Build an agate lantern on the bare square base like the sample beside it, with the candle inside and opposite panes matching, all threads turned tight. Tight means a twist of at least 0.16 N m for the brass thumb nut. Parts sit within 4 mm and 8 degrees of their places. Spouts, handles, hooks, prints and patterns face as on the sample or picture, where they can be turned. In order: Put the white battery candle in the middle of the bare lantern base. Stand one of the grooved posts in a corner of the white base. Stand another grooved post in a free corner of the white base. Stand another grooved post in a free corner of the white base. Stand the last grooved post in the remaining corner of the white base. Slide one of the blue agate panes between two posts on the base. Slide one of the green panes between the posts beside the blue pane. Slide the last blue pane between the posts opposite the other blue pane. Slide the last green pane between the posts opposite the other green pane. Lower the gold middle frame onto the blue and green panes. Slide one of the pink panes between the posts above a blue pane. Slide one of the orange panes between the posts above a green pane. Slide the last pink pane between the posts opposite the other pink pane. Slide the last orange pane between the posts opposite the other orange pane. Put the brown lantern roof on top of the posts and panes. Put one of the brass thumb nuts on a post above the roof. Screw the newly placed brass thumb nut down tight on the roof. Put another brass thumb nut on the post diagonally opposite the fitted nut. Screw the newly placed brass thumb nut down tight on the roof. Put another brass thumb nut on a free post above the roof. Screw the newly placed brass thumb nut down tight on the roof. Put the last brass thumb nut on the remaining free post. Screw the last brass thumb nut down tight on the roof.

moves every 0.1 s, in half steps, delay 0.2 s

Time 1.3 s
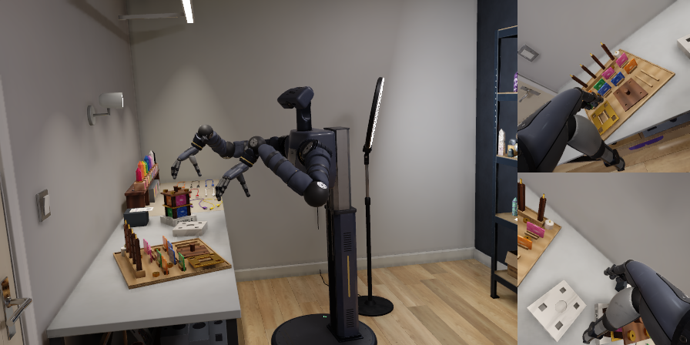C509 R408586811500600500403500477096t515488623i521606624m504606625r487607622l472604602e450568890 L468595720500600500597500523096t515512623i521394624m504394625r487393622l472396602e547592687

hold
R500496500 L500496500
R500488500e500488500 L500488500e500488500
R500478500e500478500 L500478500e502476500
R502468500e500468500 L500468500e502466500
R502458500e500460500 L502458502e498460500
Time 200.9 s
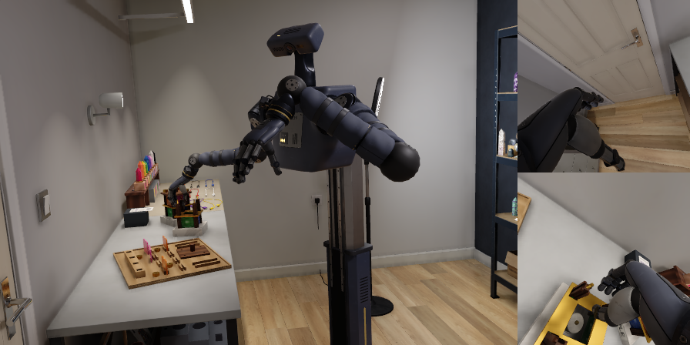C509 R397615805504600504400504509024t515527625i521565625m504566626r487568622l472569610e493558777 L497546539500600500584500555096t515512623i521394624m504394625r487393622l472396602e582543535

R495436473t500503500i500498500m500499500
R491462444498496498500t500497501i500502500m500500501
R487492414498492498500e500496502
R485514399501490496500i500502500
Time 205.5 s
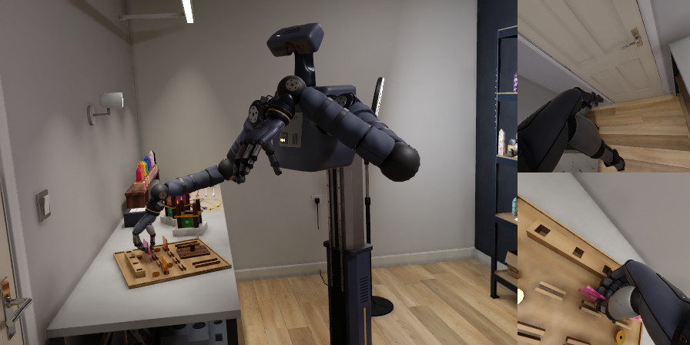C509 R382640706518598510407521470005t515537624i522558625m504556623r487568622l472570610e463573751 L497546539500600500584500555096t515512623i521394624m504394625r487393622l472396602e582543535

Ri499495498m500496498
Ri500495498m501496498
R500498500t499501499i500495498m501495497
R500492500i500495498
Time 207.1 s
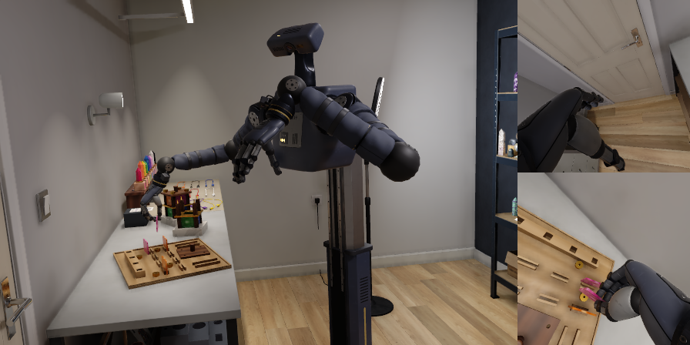C509 R387614735520598507405521478001t515535625i520551622m505550621r487568622l472570610e471554773 L497545540500600500584500555096t515512623i521394624m504394625r487393622l472396602e582543535

R513462600500512500500
R513462600500510500500
R515462601500510498500
R516462599500512498500
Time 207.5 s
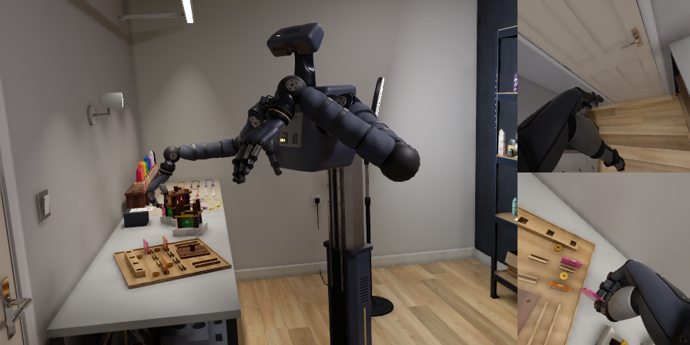C509 R389606757521598505403521486001t515535625i520551622m505550621r487568622l472570610e480552778 L497546539500600500584500555096t515512623i521394624m504394625r487393622l472396602e582543535

R514462599500512498500
R514462599500510498500
R514462599500510498500
R513466600500510498500
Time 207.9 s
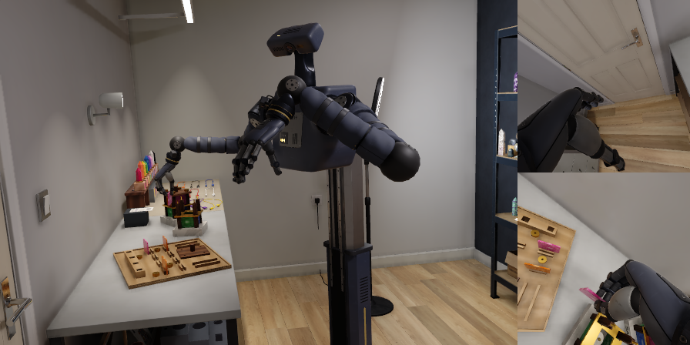C509 R393597779522597502403522494001t515535625i520551622m505550621r487568622l472570610e484550779 L497546539500600500584500555096t515512623i521394624m504394625r487393622l472396602e582543535

R514472599500510498500
R513490586
R509508570502504500500
R505520543
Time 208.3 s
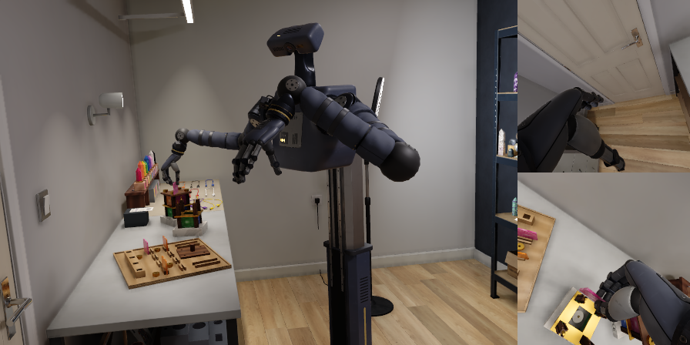C509 R396592800524597500403524500001t515535625i520551622m505550621r487568622l472570610e483548780 L497545540500600500584500555096t515512623i521394624m504394625r487393622l472396602e582543535

R502526516
R501518504
hold
hold
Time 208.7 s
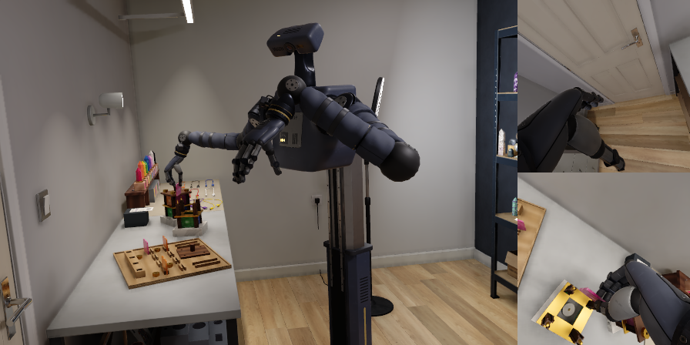C509 R397597806523597500403523502001t515535625i520551622m505550621r487568622l472570610e482548780 L497546540500600500584500555096t515512623i521394624m504394625r487393622l472396602e582543535

hold
hold
R498504498502496496500
R497510494503492494500
R497520494502494496500
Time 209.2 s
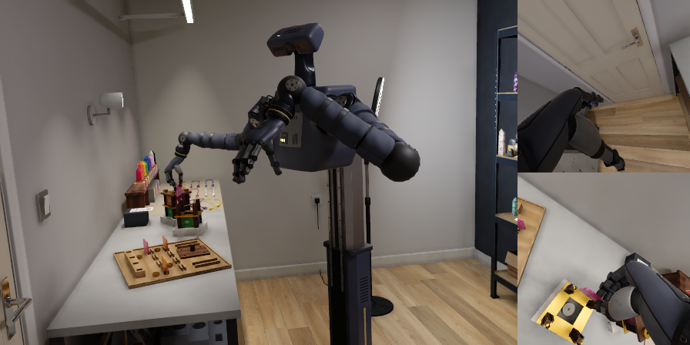C509 R397597806524597502403524501001t515535625i520551622m505550621r487568622l472570610e482548780 L497545540500600500584500555096t515512623i521394624m504394625r487393622l472396602e582543535

R498528498500498498500e494498499
R500524500
R500516500
R500514500
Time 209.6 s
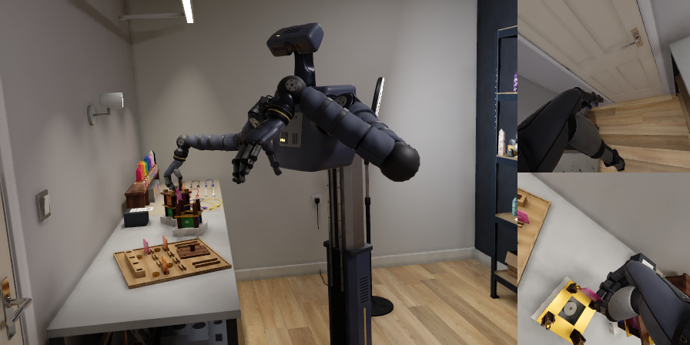C509 R396602805526596503404526498001t515535625i520551622m505550621r487568622l472570610e481547780 L497546539500600500584500555096t515512623i521394624m504394625r487393622l472396602e582542535

R500512500
R500512498
R500512500
R500516500
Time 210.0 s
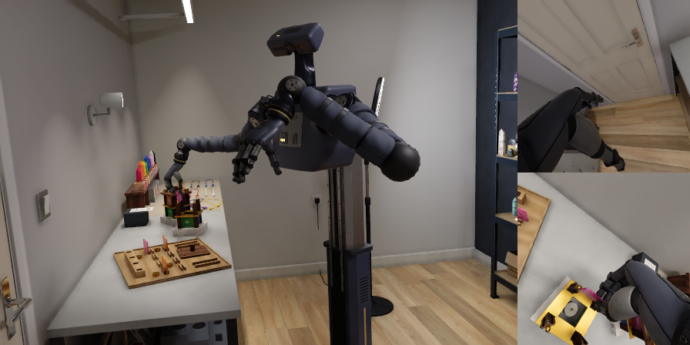C509 R396605805526596503404526498001t515535625i520551622m505550621r487568622l472570610e480548779 L497546539500600500584500555096t515512623i521394624m504394625r487393622l472396602e582543535

R502520500
R504532501
R502540502
R502538502
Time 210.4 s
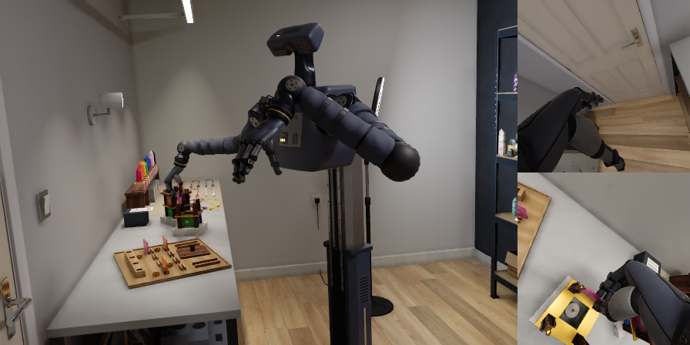C509 R397610806526596503404526498001t515535625i520551622m505550621r487568622l472570610e480550778 L497546540500600500584500555096t515512623i521394624m504394625r487393622l472396602e582543535

R502530500t501504500i500497500m500497499
R502522500t501505499
R504514501t501507499
R502506500i500495498m500496498
